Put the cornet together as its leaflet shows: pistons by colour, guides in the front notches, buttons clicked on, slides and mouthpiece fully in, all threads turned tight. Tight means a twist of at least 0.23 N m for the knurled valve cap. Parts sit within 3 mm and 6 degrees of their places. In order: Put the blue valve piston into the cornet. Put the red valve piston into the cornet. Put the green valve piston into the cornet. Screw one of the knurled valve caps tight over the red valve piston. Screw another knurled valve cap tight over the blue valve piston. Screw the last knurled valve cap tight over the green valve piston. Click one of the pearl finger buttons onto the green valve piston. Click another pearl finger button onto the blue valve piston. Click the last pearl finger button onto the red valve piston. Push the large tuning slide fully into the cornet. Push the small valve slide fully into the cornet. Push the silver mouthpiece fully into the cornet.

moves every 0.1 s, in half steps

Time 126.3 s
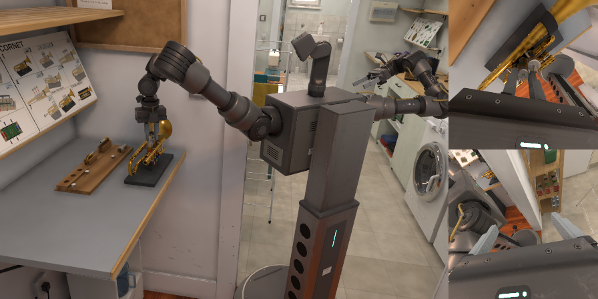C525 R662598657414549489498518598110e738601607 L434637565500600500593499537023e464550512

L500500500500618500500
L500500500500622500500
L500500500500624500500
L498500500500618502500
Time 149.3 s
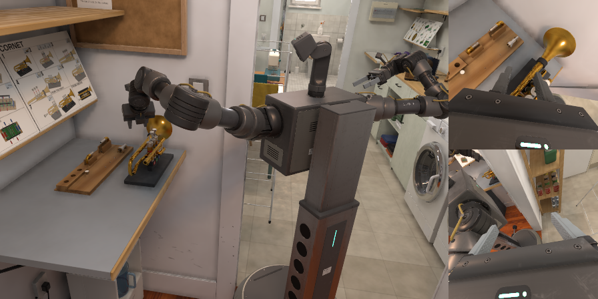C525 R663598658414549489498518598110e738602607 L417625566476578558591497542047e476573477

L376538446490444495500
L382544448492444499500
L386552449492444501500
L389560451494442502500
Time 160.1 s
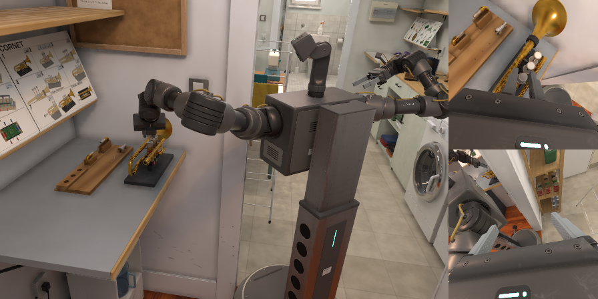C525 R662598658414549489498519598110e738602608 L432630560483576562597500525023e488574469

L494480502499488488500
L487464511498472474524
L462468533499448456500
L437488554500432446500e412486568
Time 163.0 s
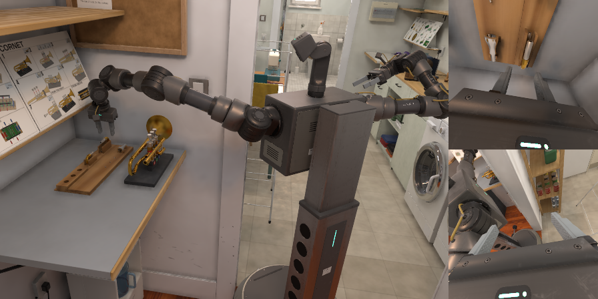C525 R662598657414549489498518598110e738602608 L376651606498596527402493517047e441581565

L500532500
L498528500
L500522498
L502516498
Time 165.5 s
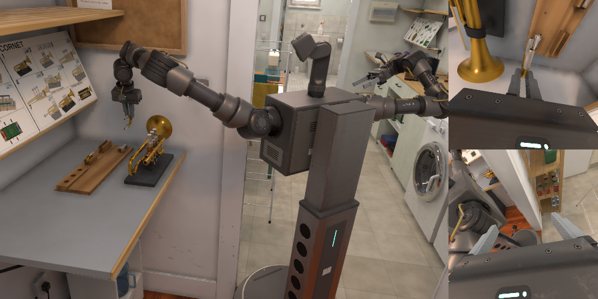C525 R662598657414549489498519598110e738602608 L407628602499597526401495516012e449561539

L623484482498500494500e525480420
L627490482e523486428
L625498482500500494500e522492434
L621506482500500494500e518498443
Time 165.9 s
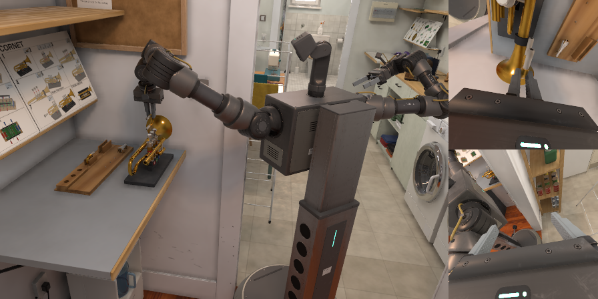C525 R662598658414549489498519598110e738601607 L430626598501597525401497516012e453559524

L613520482
L597536486
L560560492500500496500
L522580499
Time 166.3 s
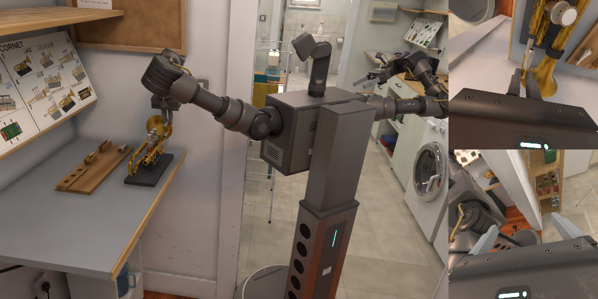C525 R663598657414549489498518598110e738601607 L446634596503597525401499515012e453562517

L498584500
L494570500
L496540500
hold
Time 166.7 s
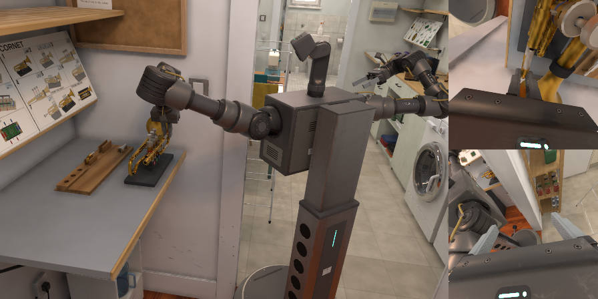C525 R662598657414549489498518598110e738601607 L445646596504597525401500515012e449569517

hold
L502498500
hold
hold
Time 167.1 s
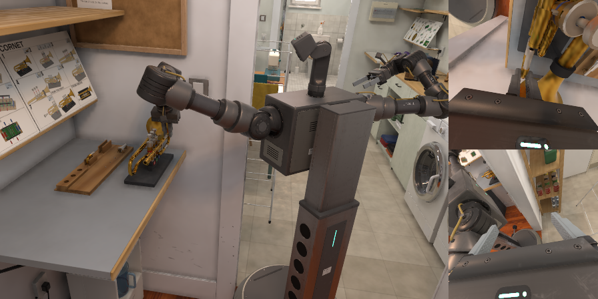C525 R662598658414549489498519598110e738601607 L445646596504597525401500515012e449570517

hold
hold
hold
hold
L498500498
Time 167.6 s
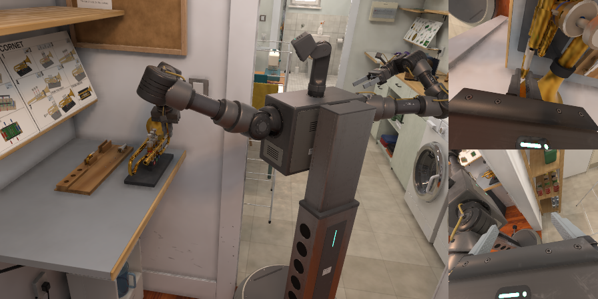C525 R662598658414549489498518598110e738601607 L445646596504597525401500515012e449570517

L498502494
L497502488
L499500486
hold
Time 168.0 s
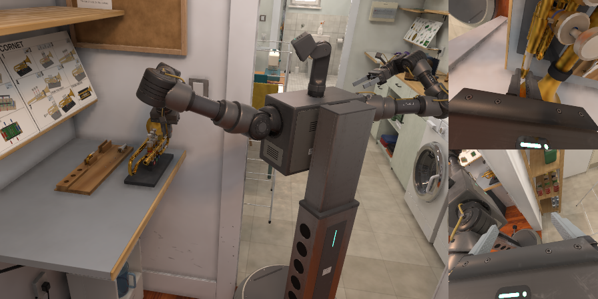C525 R662598657414549489498518598110e738601607 L444646594504597525401500515012e449571516

hold
L500500500
hold
hold
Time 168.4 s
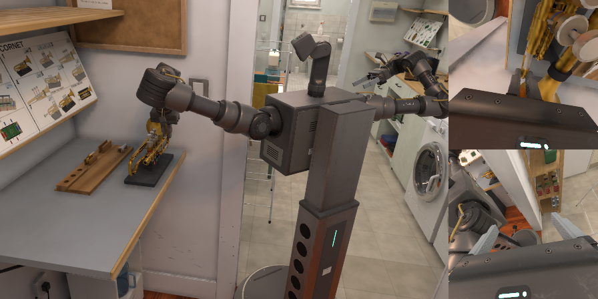C525 R662598658414549489498519598110e738601607 L444646594504597525401500515012e449571515

L497500484
L496500470
L496500464
L496500466e508512471
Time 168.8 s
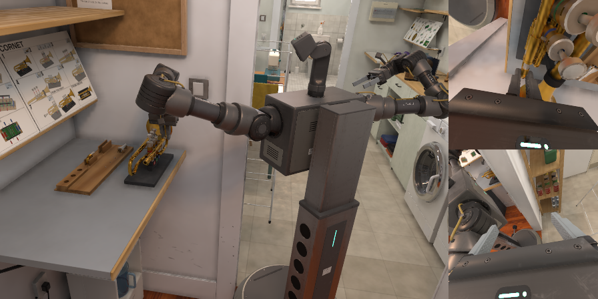C525 R662598657414549489498518598110e738601607 L444646589504597525401500515012e449575511

L496500474e511500477
L497500482e509494485
L499500490
hold
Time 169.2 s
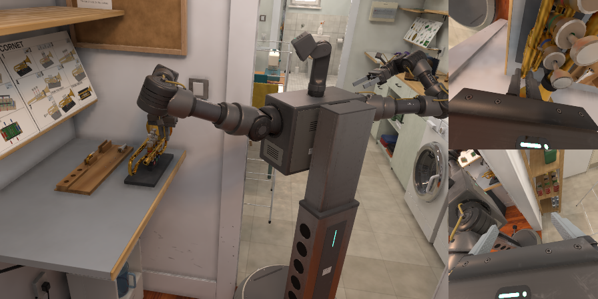C525 R663598658414549489498519598110e738601607 L443646586504597525401500515012e451575508

hold
hold
L500500498
L500500500498500500510
L500500500498500500504
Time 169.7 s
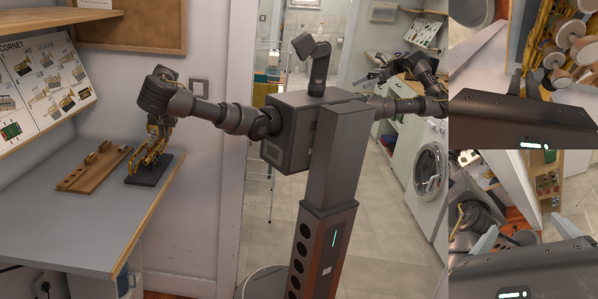C525 R662598658414549489498518598110e738601607 L443646586504597525401500515017e451574508

hold
hold
hold
hold
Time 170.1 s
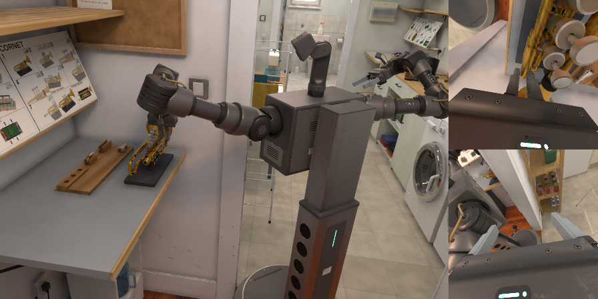C525 R662598658414549489498518598110e738601607 L443646586504597524401500515016e451574508

L500466496500506502500
L497432490500518506530e536436496
L485404485499550514500e552410499
L470400478495580522500
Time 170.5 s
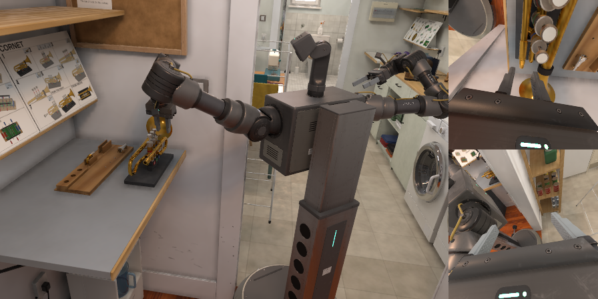C525 R662598657414549489498518598110e738601607 L441633584503597523407494536041e456564508

L440418472496598526500
L412446468494604526500
L391480465494606524500
L384502468492608525500
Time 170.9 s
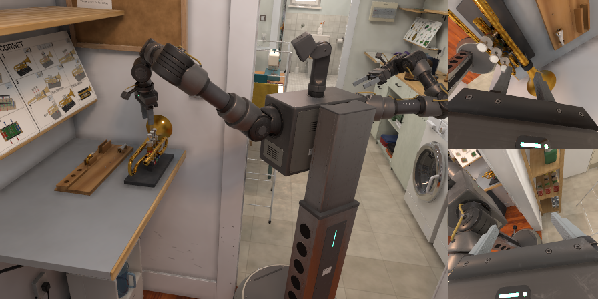C525 R662598657414549489498518598110e738602608 L425624578501598518452484586046e462552513

L384520470491608523500
L388530471491606523500
L390538471491606521500
L390546471491606519500
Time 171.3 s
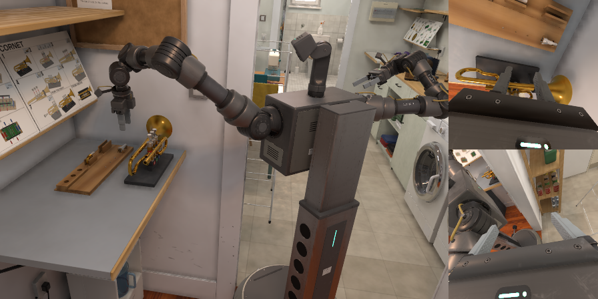C525 R663598658414549489498518598110e738602608 L404629573499599513521487597046e459550526

L390554473489608519500
L390560475489608517500
L394562475489608515500
L400566477489606513500
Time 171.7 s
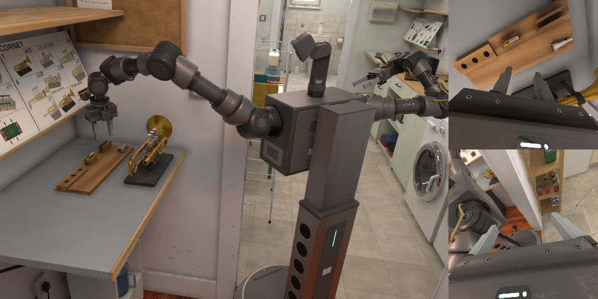C525 R662598658414549489498518598110e738602607 L383639568497600508580498560046e452555542

L410568478487608513500
L420570479487606511500
L441566484489594509500
L465558488490576505500
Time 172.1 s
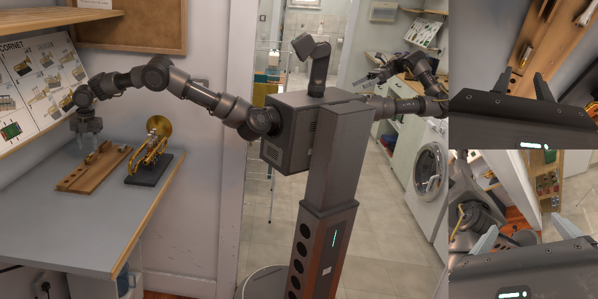C525 R662598658414549489498518598110e738602607 L369651565494600502600506498046e445568553

L486536495494544504500
L496516496498518502500
hold
hold
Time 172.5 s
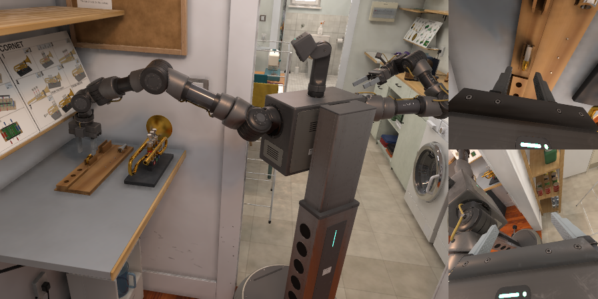C525 R663598657414549489498518598110e738602608 L368655564493600501598507484046e443572554

L500502500500500500500
hold
hold
hold
L502512502500500500492
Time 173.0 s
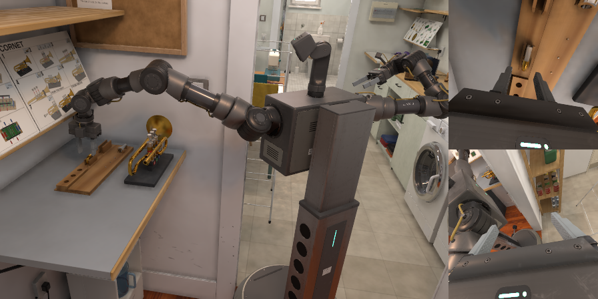C525 R662598657414549489498518598110e738602608 L368655564493600501598507484046e443572554

L502526504
L500532502
L500526500
L500514500500500502500
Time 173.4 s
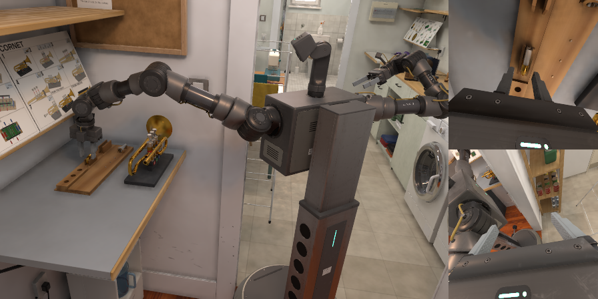C525 R662598658414549489498519598110e738602608 L368660565494600501598507484038e442574554

hold
hold
hold
L500500500500500500462
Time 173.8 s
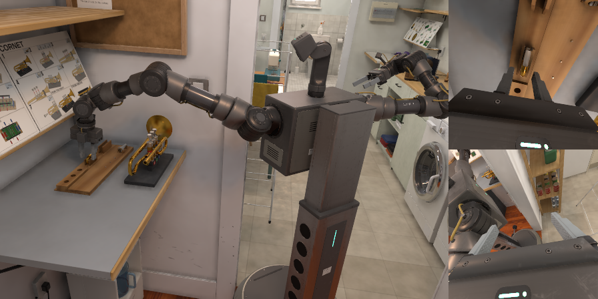C525 R663598657414549489498518598110e738602608 L369660565493600501598508484038e442574554

hold
hold
hold
L500498500
